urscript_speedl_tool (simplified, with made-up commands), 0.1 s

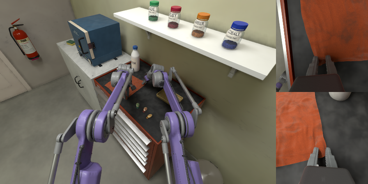R 51 698 776, -29 85 45, 84 0 54, 16. L -84 700 630, -3 100 3, 68 0 73, 16. Camera 1604, 0 72 70, 100 0 0

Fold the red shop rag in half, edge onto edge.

right: speedl(in_tool([-0.001, -0.011, 0.000, 0.00, 0.03, 0.00]), a=5)
right: rq_move(230)
left: speedl(in_tool([0.000, 0.013, 0.005, 0.00, 0.00, 0.00]), a=5)
left: rq_move(222)
